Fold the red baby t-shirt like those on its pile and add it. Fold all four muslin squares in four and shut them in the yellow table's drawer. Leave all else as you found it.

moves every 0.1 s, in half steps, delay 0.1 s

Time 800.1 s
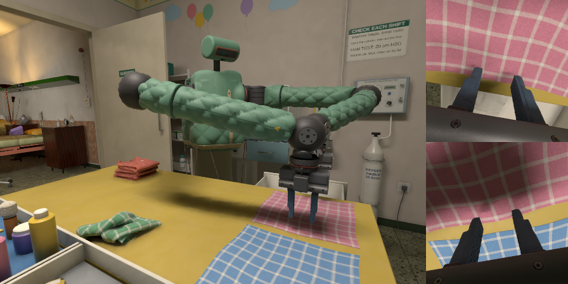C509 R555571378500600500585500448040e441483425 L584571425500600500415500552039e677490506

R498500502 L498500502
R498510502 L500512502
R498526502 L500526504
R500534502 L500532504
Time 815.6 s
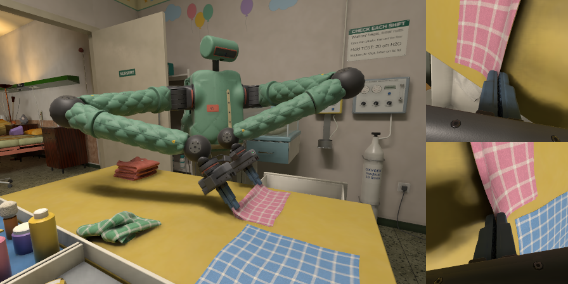C509 R516575401552580469569439460002e370498451 L544574449552580470431560541002e630477465

hold
hold
hold
R498498506 L496502504
R494500508 L492504506
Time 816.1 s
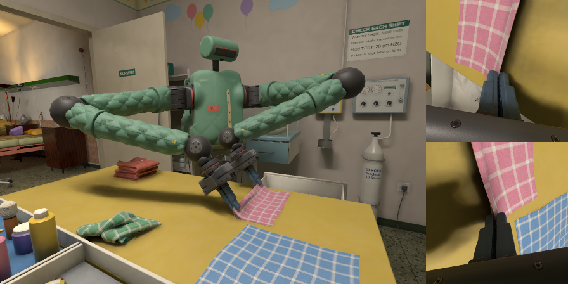C509 R516575401552580470569439460002e370498451 L544574449552580470431560541002e630477465

R490502508 L492504508498498500500
R490502508 L492504508
R490502510 L490506508
R492502510500500502507 L492504508500500500507
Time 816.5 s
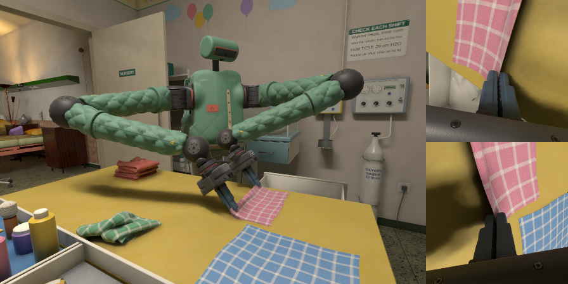C509 R515575402552580469569439460002e369499452 L543576450552580470431560540002e628479464

R498498506
R504494502500500500516 L502494502500500500513
R504492500 L504492500
R504492502500500500510 L504490500500500500510
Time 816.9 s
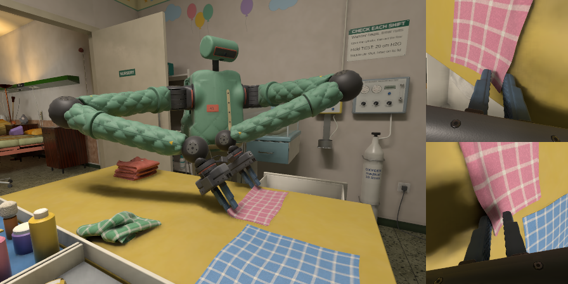C509 R514576403552580470569440460018e368499453 L542576451552580470431560540018e627480464

R504490502 L502490502
R504490502 L502490502
R500492502
L500496504
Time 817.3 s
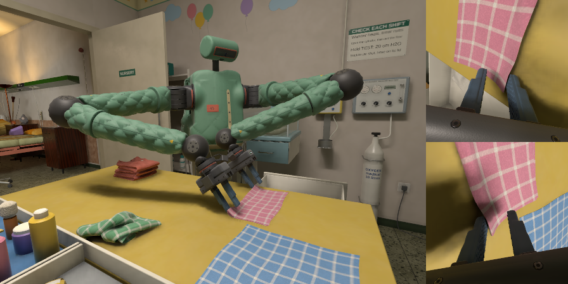C509 R514574403552580470569440460028e368498452 L542575450552580470431560540028e628479464

L498496504
R500496504
hold
hold
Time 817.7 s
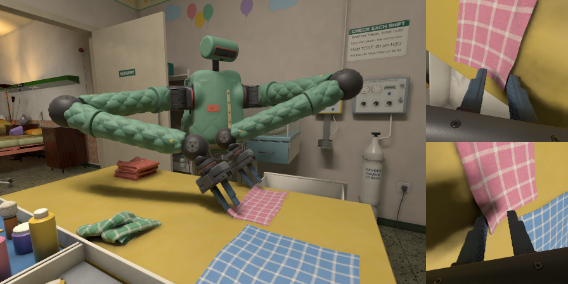C509 R514574403552580470569440460028e368498453 L542574450552580470431560540028e627479464

hold
R492482508502500506503 L492484508502500504503
R484468512504500510507 L482468514504502510507
R478460518510506516500e506460492 L488458508508508518500e534480520
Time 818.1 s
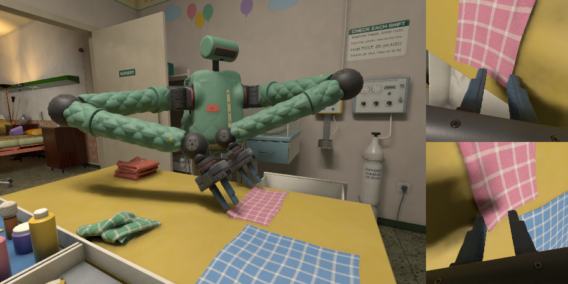C509 R512572403550581470570442459035e367497453 L540572451550581471430558541028e628478464

R478462526516512520500 L502462498510514522508
R484466526518520518500 L516468484508520522500
R492478522518526514504 L522478476506526520500
R496486520516528508500 L524484470504530518500
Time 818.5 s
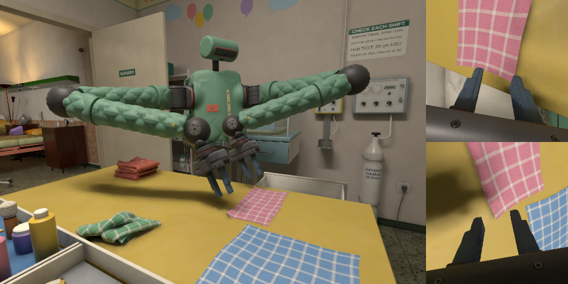C509 R508565408537590475571455445039e368489452 L541566450535589471428545553037e638474470

R500488520514530506500 L524488470502532516503
R500490520514530504500 L524490472504532514500
R504492520514530504500 L524492472504532514500e555496545
R508496518514530504500 L520494472506532514500
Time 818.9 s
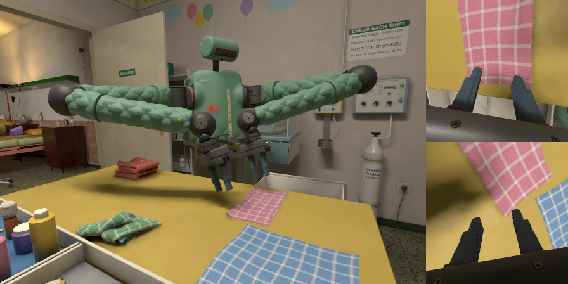C509 R508563411529593478559465427039e371488450 L546564443517593468438535570040e652472480

R510496518514530504500 L518496472506532514500
R512498518514530502500e528500482 L518498470508532512500
R516498518514530502500 L516498470508532512500
R518498518514528502500 L514498468508532510500
